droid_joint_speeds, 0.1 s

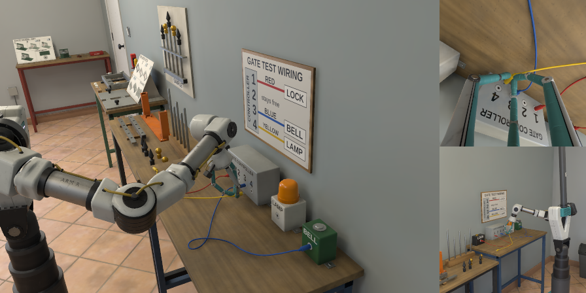R joints 72 30 -56 79 -121 88 113, 711 -88 45, 31 12 -94, -28 96 3, 5, tips 0 -11 199, 4 6 197, -4 6 198. Torso joints 290. Base. Camera 390 -1188 720, 23 89 -39, 96 -27 -7

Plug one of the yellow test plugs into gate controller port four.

[0.07, -0.11, -0.01, -0.28, 0.01, -0.02, -0.20, 0.85, 0.000, 0.000, 0.000, 0.000, 0.000, 0.000, 0.000, 0.000, 0.000, 0.000, 0.000, 0.000, 0.00]
